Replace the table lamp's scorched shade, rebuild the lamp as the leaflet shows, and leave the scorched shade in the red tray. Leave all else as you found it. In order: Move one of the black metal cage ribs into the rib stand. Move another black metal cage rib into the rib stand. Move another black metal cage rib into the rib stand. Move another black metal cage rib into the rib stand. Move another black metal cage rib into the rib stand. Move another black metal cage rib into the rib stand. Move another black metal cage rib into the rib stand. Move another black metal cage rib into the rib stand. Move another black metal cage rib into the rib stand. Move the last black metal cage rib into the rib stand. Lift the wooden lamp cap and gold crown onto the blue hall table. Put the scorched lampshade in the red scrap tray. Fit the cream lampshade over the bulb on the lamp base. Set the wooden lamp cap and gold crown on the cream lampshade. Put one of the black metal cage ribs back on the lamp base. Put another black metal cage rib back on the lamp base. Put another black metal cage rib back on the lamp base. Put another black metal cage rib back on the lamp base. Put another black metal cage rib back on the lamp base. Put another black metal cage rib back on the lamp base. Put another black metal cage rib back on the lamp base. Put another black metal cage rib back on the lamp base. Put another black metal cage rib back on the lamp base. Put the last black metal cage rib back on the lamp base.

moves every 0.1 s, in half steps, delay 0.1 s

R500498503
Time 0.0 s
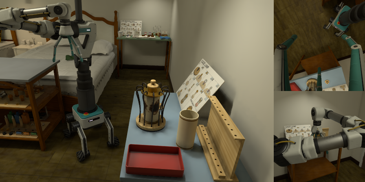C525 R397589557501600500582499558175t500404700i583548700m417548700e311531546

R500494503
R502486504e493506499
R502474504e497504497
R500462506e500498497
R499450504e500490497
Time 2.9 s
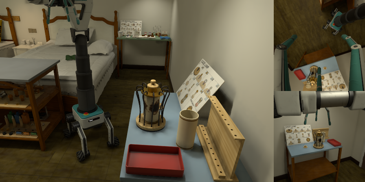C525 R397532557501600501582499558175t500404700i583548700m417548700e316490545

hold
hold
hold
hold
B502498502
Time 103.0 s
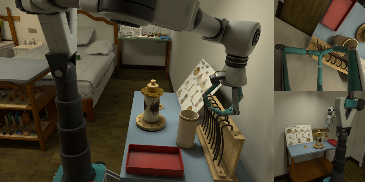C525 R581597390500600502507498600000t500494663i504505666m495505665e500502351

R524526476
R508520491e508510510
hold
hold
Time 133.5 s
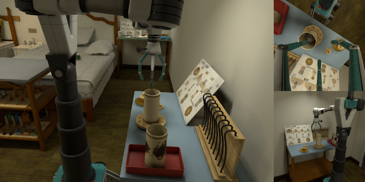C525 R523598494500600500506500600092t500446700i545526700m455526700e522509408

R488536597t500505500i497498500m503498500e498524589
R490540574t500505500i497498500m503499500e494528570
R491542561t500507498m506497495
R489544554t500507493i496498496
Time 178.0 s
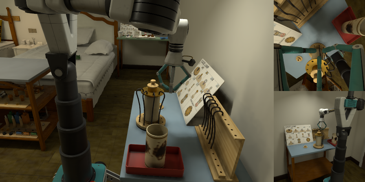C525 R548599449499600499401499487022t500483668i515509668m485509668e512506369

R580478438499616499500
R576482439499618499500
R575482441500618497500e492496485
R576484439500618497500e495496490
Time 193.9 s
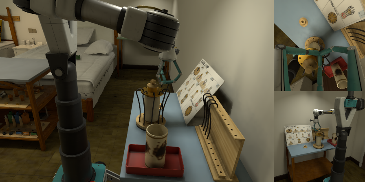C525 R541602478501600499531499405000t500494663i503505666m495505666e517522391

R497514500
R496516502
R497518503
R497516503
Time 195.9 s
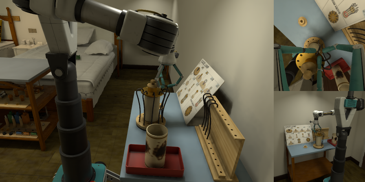C525 R542606478501600499532499405022t500482667i515509667m485509668e517524391

R547456456500436500500e502454467
R561462444499408501500e499450459
R566468438499390501500e498452460
R565474440499380501500e498460469
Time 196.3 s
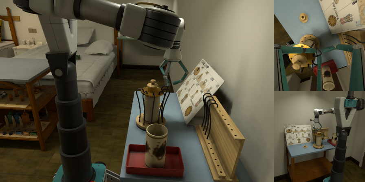C525 R549600471501600499564499423022t500483668i515509667m485509668e517517386

R562478443499376501500e495466469
R561480444500376500500e497470476
R558482447500376500500
R558482447500376500500
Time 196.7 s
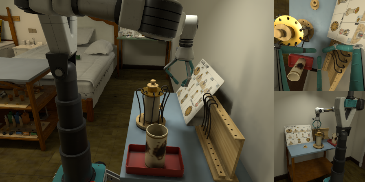C525 R560597461500600500598499481022t500483668i515509667m485509668e516511381

R557484446499376501500
R557486446497374500500e498482490
R558486444499376499500e500484492
R562488443499376499500e500484494
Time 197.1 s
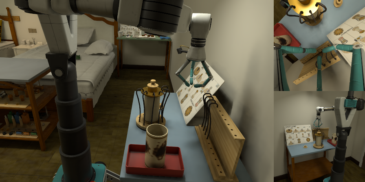C525 R570594452500600500587500550022t500483668i515509667m485509668e516508379

R566492438500376500500e498488493
R569502435500380500500e501496501
R570514434500388500500
R559528446499412499500
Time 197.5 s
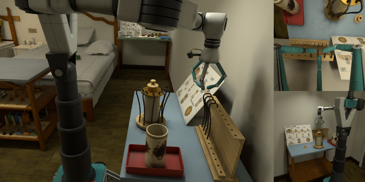C525 R581594442500600500536500593022t500483668i515509667m485509668e516507379

R541540464499446499500
R519542482499474499500
R505536494
R500522500
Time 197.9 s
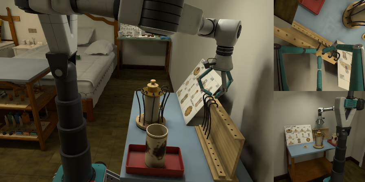C525 R588600436499600500506500600022t500483668i515509667m485509668e516510380

hold
hold
hold
hold
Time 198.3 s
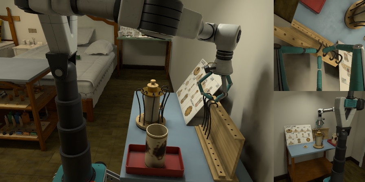C525 R588603435500600500504500600022t500483668i515509667m485509668e516512381

R496512502
R494522500500502500500
R494528500
R496520502t500503500i498499500m503498500
Rt500505500i496498500m504497500
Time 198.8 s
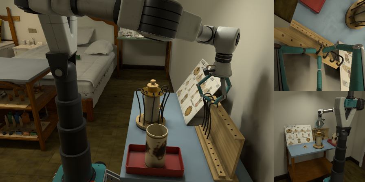C525 R588606435500600500505500600022t500483668i515509667m485509668e516514381

Rt500505500i496498500m504497500
Rt500505500i496498500m505498500
Rt500505500i496498500m505498500
Rt500502500i496498500m501500500
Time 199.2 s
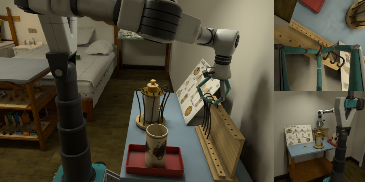C525 R588607435500600500505500600010t500489668i510506667m491506668e516514381

Rt500499500i496497500
Ri496497500
Ri496497500
Rt500507496i496497496m506496496
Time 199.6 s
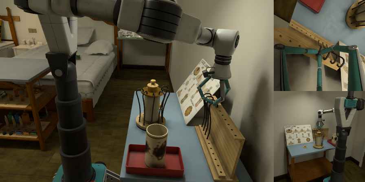C525 R587607435500600500505500600007t500488668i506504668m491506668e516514381

Rt500516490i487492489m516490489
Rt500523484i479486482m523486482
R499496501t500522484i477485480m523485481
R497480503t500518488i478485481m522485482
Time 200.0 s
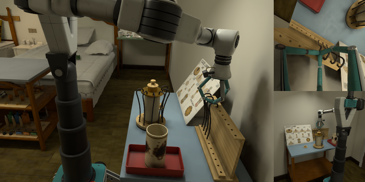C525 R588607435500600500505500600000t500494664i504505666m495505666e516514381

R495462506500504500500t500518488e501478496
R472446528499520499500t500519487i477484480m523485481
R448442555499542499500
R424446588499572499500
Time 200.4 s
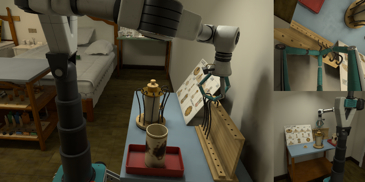C525 R586602437500600500511500599000t500494663i504505666m495505666e516510380

R414452605500598500500e508486515
R414460614500614500500e510486525
R420466613500620500500
R425474613500622500500
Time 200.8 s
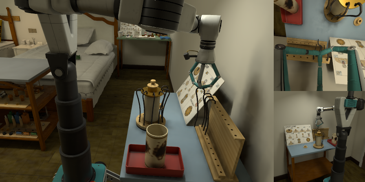C525 R573594453501600499560500580000t500494663i504505666m495505666e517508383

R431478613501622499500
R434482615501622499500
R433488617501622499500e515510570
R420498611501622499500e512514567
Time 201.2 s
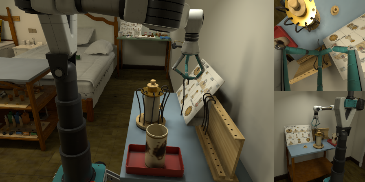C525 R561591472501600498597499524000t500494663i504505666m495505666e520509393

R403508599500620497500e507518555
R383524567500608497500
R379534536501592499500
R403542512501562499500
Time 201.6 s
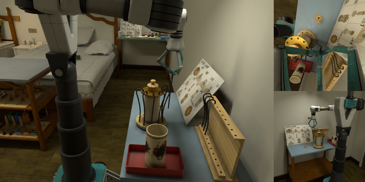C525 R546593486502600497592497460000t500494663i504505666m495505666e521513400

R439544502
R472538502
R487530502
hold
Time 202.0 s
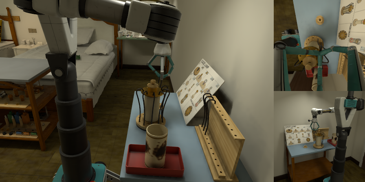C525 R536600487502600498581497442000t500494663i504505666m495505666e520519399

hold
R499500501500502500500
hold
hold
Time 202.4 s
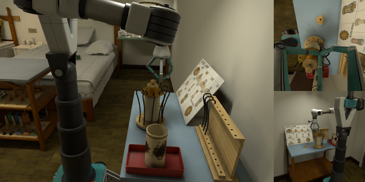C525 R536602487502600498581497442000t500494663i504505666m495505666e519519399

hold
R499500501499498499500
R500502503497498497500
R500506503
R500510503
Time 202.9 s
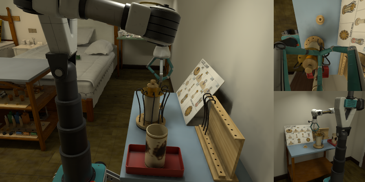C525 R536602487502600497581497442000t500494663i504505666m495505666e519519399

R499514501
R499518501
R499518501
R497518503
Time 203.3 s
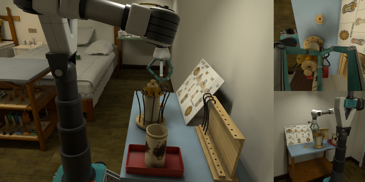C525 R536605487503600496581496442000t500494663i504505666m495505666e519521400

hold
hold
R499500501
hold
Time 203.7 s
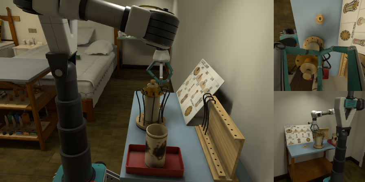C525 R536607487502600496581496442000t500494663i504505666m495505666e519522400

hold
Rt500516489i480486483m520486483
Rt500506496i492492492m509492492
Rt500493503i506501500m495501500
Rt500489504i511504502m490504502
Rt500489505i513505502
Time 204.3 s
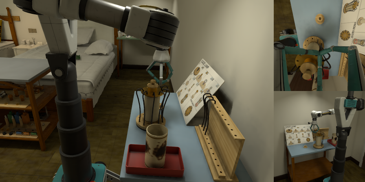C525 R536607487503600496581496442010t500487666i509506666m491506666e519522400

Rt500494502i507504502
Rt500499500i502501500
hold
R501490499499498499500e503486497
R510472492499494501500
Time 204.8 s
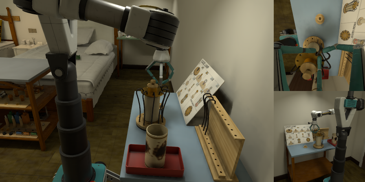C525 R536607487503600497581496442023t500482668i516509668m486509668e519522400

R530460476499474501500
R556454453500446503500
R577458435500418503500
R587462427499400504500
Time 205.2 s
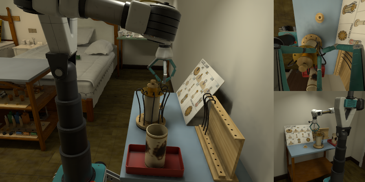C525 R540602483502600496588496453023t500482668i516509667m485509668e520517397

R587468427499390504500e496458456
R584472430499386504500e497462465
R581476433499386504500e495468469
R580478435500386503500e494476471
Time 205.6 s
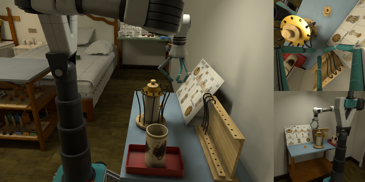C525 R556596470501600498598499517023t500482668i516509667m485509668e519509388

R580482435500386503500e494480476
R581484433500384503500e496484483
R584486430500384500500e498488487
R590490427500384500500e500492494
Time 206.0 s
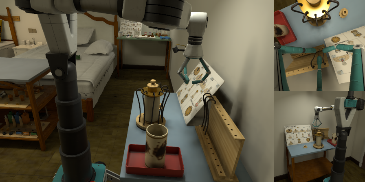C525 R568594460500600499574501568023t500482668i516509667m485509668e518507386

R591504426500394500500
R587524427500408500500
R568538443500432500500
R539544465
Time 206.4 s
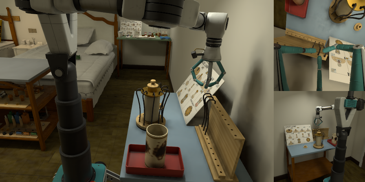C525 R585595447500600500517500599023t500482668i516509667m485509668e518508386

R516538485
R501530499
R499520501
hold
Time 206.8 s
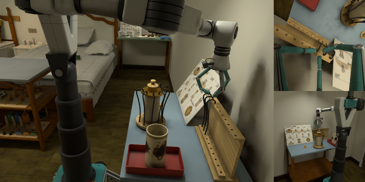C525 R589602444500600500505500600023t500482668i516509667m485509668e518511387

hold
hold
hold
R494510500500496500500
R492522500500494500500
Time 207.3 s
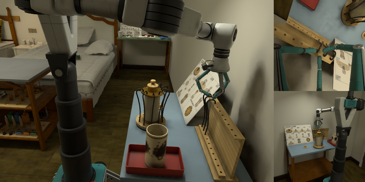C525 R589603443500600500505500600023t500482668i516509667m485509668e518511387

R492526500
R496520502t500503500i498499500m502498500
R499510501t500505500i496498500m504497500
Rt500505500i496498500m504497500
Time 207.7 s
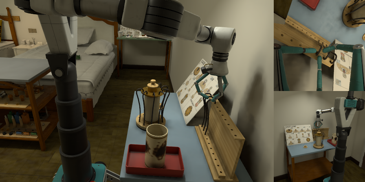C525 R588607443500600500502500600020t500484668i515508667m486508668e518514387

Rt500505500i496497500m504498500
Rt500505500i496497500m504498500
Rt500505500i496498500m504498500
Rt500499500i496498500m499500500
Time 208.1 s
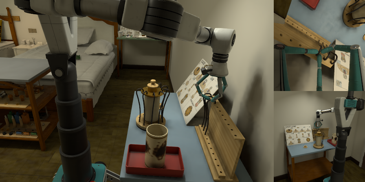C525 R588607443500600500502500600009t500490668i510506668m491506668e518514387

Ri496497500
Rt500499499i496497499
Rt500506497i496497497m505496497
Rt500515490i487492490m516491489
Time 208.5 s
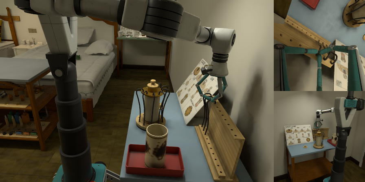C525 R588607443500600500502500600007t500488668i505504668m490506668e518514387

Rt500522484i479487482m524486482
R497494503t500522484i477485480m524485481
R497480503t500518488i478485481m522485482
R493464505500502500500t500518488m523485482e503480497
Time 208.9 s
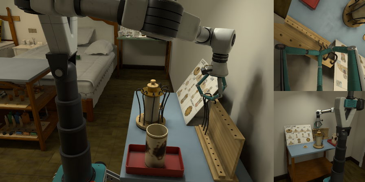C525 R588607443500600500502500600000t500494663i503505666m495505665e518514387

R476450524500510500500t500519487m523485481e503470494
R452444551500524500500
R424448588500544500500
R407454613499562499500
